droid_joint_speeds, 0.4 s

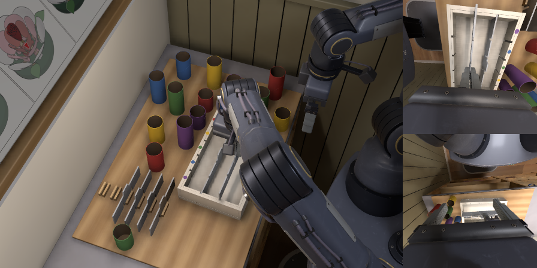R joints -22 -10 11 117 -15 84 36, 260 -154 261, 0 0 -100, 0 100 0, 110. L joints -27 46 20 90 -30 61 -31, 407 -86 109, 0 -5 -100, 100 -5 0, 2. Torso joints 500. Base. Camera 235 605 1183, 21 -54 -82, -94 -34 -1

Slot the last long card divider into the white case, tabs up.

[0.00, 0.00, 0.00, 0.00, 0.00, 0.00, 0.00, 0.00, -0.02, 0.04, -0.03, 0.01, -0.03, -0.03, 0.03, 1.00, 0.000, 0.000, 0.000, 0.000]
